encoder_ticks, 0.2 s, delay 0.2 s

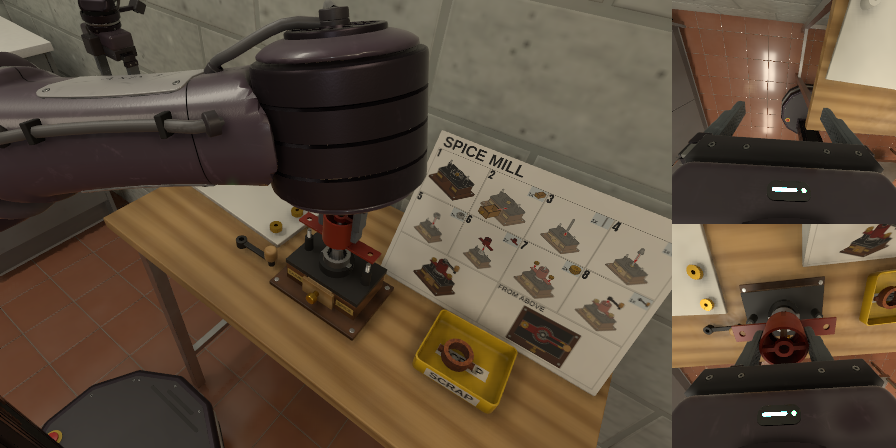R joints 119 63 -128 106 -75 8 -50, 450 -341 163, 0 0 -100, 0 -100 0, 57. L joints 124 53 -125 110 -77 16 142, 456 271 213, 0 0 -100, 0 -100 0, 110. Torso joints 814. Base. Camera 41 -599 625, 61 39 -69, 59 -80 7
3400,2768,597,3258,1190,2144,1483,57,3458,2654,625,3298,1173,2230,3668,110,814,0,0,2048

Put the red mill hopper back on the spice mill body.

3376,2766,593,3253,1212,2130,1482,48,3458,2654,625,3298,1173,2230,3668,110,814,0,0,2048
